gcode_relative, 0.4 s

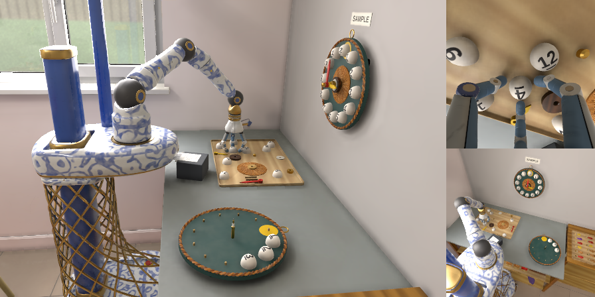R 494 289 23, 0 0 -100, -7 -100 0, 54, tips 0 -35 146, 30 17 146, -30 18 147. Base. Camera 244 -1245 660, 12 92 -38, 99 -12 3

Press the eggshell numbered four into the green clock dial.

G91 G1 X0.0 Y0.0 Z0.0 A0.0 B0.0 C0.0 S41.9
M100 (thumb) 0.0 7.1 -0.1
M100 (index) -5.3 -2.6 -0.1
M100 (middle) 5.6 -2.8 0.0
